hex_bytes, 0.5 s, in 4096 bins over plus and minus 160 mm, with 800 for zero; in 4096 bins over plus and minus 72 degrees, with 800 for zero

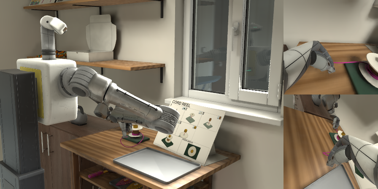R -98 580 1756, 0 100 0, 5 0 100, 0, tips 19 47 124, 19 58 125, 7 48 68, -12 47 60. L -93 657 2121, 53 74 -43, -63 0 -78, 0, tips 19 -44 123, 20 -56 124, 7 -49 68, -11 -47 60. Base. Camera 673, 0 19 98, 100 1 0

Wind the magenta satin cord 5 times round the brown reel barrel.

A26CDE81C8067F8724FFE8008008008008008008008008008008008007F87FE7FC800800800FFF800800800800800800800800800800800800800800800
